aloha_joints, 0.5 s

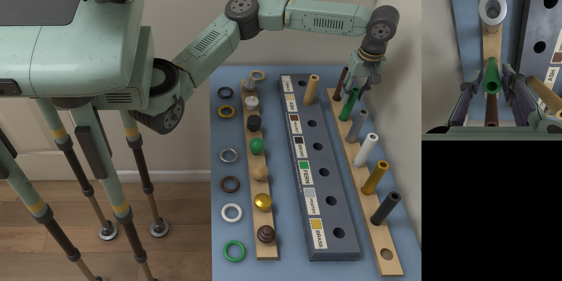R joints -54 104 84 78 78 99 64, 795 135 121, 0 0 -100, -100 0 0, 38. Torso joints 618. Base. Camera 356 -656 901, 1 62 -78, 100 -1 0
[-0.936, 1.811, 1.463, 1.364, 1.357, 1.720, 1.111, 0.32, 0.618, 0.000, 0.000, 0.000]

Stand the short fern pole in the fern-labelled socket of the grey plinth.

[-0.936, 1.811, 1.463, 1.363, 1.357, 1.721, 1.111, 0.13, 0.618, 0.000, 0.000, 0.000]
